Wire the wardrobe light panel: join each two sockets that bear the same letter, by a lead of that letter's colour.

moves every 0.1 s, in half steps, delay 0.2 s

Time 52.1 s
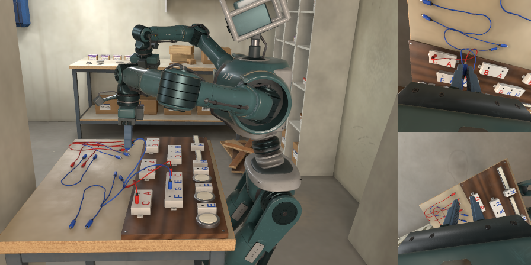C518 R447576635505597526598500481026e498527674 L453601516504600500496500600011e487541452

L592510564497524463500
L592514564496522464500
L591514562494522465500
L588520561493522468500
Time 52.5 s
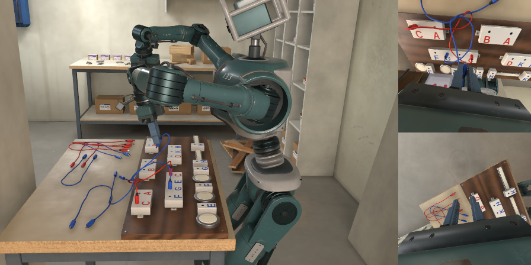C518 R447576635505597526598500481026e498527674 L474603531532595495515500599011e478543464

L585530559491520469500
L575548552493516472500
L562562543495512480500
L540566527497508490500
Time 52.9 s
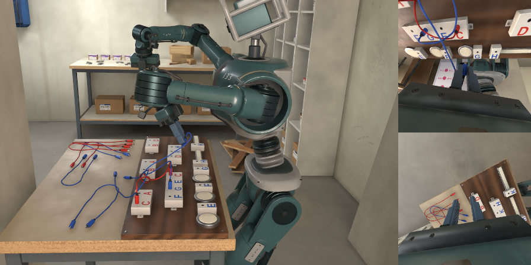C518 R447576636505597526598500481026e498527674 L493608544552583482531501595011e469551482

L521562514500504496500
L507550505e497522513
Re502496499 L501534502
L500516500
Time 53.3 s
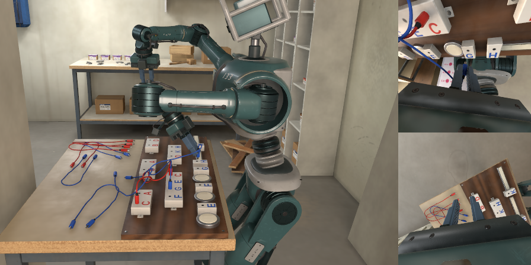C518 R447576636505597526598500481026e498527673 L501622549558579478536500593011e467560490

L500506500
hold
hold
hold
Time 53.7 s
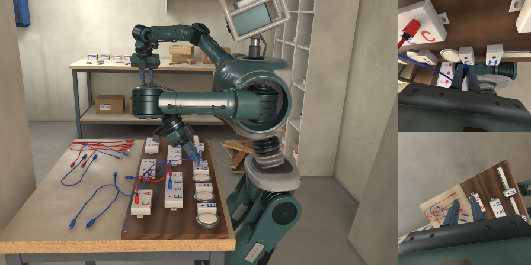C518 R447576635505597526598500481026e498526673 L501626549557579478536500593011e467560490

L499502498
L497506499
L498508501
L500510500
L500512500
